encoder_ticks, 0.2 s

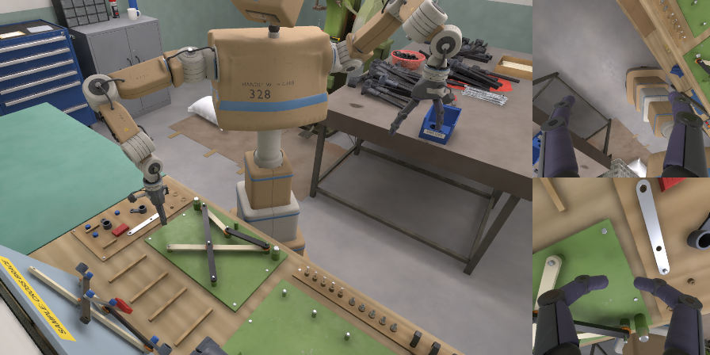R joints 72 75 -109 110 -57 -16 -72, 248 -449 56, 0 0 -100, -97 -23 0, 31, tips 0 -24 130, 0 23 131. L joints 142 14 -146 71 -75 59 -141, 446 308 446, 0 0 -100, 0 -100 0, 126, tips 0 75 146, 0 -74 147. Torso joints 607. Base. Camera 1147 -311 900, -76 20 -61, 24 97 3
2872,2900,812,3304,1398,1866,1230,31,0,-24,130,0,23,131,3661,2208,384,2851,1196,2714,439,126,0,75,146,0,-74,147,607,0,0,2048

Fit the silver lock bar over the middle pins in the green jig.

2841,2948,792,3218,1469,1913,942,31,0,-24,130,0,24,131,3661,2207,383,2849,1197,2715,438,126,0,75,146,0,-74,147,607,0,0,2048
